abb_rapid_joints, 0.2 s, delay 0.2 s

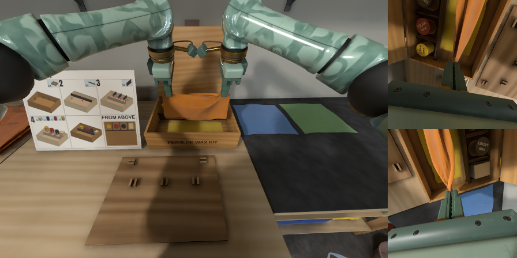R joints 117 17 -83 67 126 -118 -1, 655 -105 213, 23 -1 -97, 97 1 23, 2. L joints 124 14 -96 65 131 -108 -5, 657 87 213, 23 1 -97, -97 0 -23, 2. Torso joints 199. Base. Head 0 42. Camera 215 0 438, 74 0 -67, 0 -100 0
T_ROB_R: MoveAbsJ [117.0,16.9,-82.9,67.4,126.0,-118.3,-0.5], vmax, fine, tool0;
T_ROB_R: g_MoveTo 2.0;
T_ROB_L: MoveAbsJ [123.9,13.9,-95.7,64.7,131.0,-108.0,-4.9], vmax, fine, tool0;
T_ROB_L: g_MoveTo 2.0;
Set_torso [198.8];
Set_base [0.0,0.0,0.0];
Set_head [0.1,41.9];

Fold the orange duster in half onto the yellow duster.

T_ROB_R: MoveAbsJ [113.2,13.0,-80.2,58.3,114.3,-111.3,-10.3], vmax, fine, tool0;
T_ROB_R: g_MoveTo 0.0;
T_ROB_L: MoveAbsJ [119.7,11.4,-93.9,56.9,121.4,-101.9,-12.3], vmax, fine, tool0;
T_ROB_L: g_MoveTo 0.0;
Set_base [0.0,0.2,0.0];
